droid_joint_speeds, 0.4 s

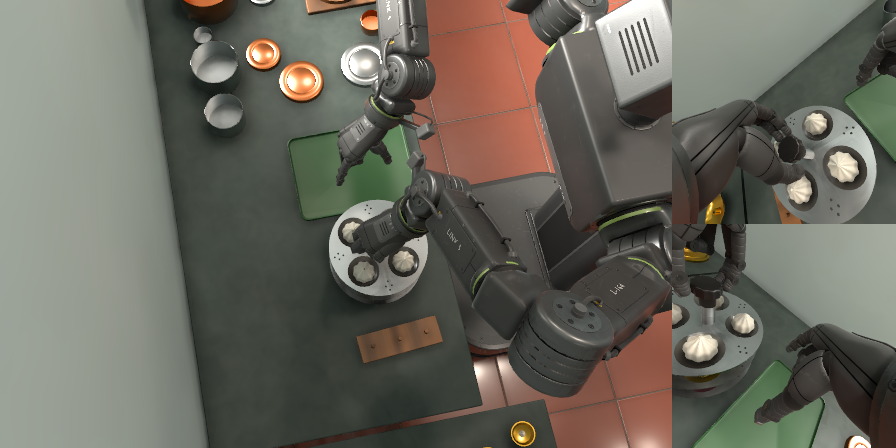R joints 109 50 -113 136 55 -54 90, 426 -73 152, -6 25 -97, 97 24 0, 56, tips 12 -7 104, 12 86 105, 6 36 62, -9 34 55, -18 33 50. L joints 136 22 -127 127 84 -60 108, 426 60 186, -13 -2 -99, -98 -13 13, 39, tips 13 -13 104, 20 -65 105, 5 -65 105, -8 -34 55, -18 -33 50. Torso joints 671. Base. Camera 561 362 1402, -5 -27 -96, -98 20 0

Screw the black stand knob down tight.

[0.00, 0.00, 0.00, 0.00, 0.00, 0.00, 0.00, 0.31, 0.000, 0.000, 0.000, 0.000, 0.000, 0.000, 0.000, 0.000, 0.000, 0.000, 0.000, 0.000, 0.000, 0.000, 0.000, 0.01, -0.46, -0.07, -0.49, 0.92, -0.46, 1.19, 0.52, 0.000, 0.000, 0.000, 0.000, 0.000, 0.000, 0.000, 0.000, 0.000, 0.000, 0.000, 0.000, 0.000, 0.000, 0.000, 0.000, 0.000, 0.000, 0.000]
